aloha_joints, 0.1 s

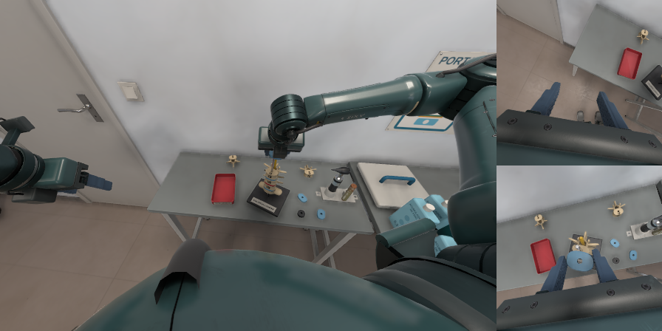R joints 105 50 -108 126 -116 84 100, 454 -218 304, 45 -19 -87, -38 -92 1, 45. L joints 121 70 -117 129 79 -69 -129, 430 262 340, 43 -7 -90, -17 -99 0, 66. Torso joints 478. Base. Camera 106 -23 647, 67 -20 -72, -29 -96 0
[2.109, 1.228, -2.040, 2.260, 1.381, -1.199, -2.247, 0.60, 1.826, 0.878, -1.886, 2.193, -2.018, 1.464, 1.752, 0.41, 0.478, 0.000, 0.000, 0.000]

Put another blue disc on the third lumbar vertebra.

[2.109, 1.226, -2.040, 2.259, 1.381, -1.198, -2.247, 0.60, 1.820, 0.877, -1.886, 2.168, -2.020, 1.452, 1.733, 0.37, 0.478, 0.000, 0.000, 0.000]
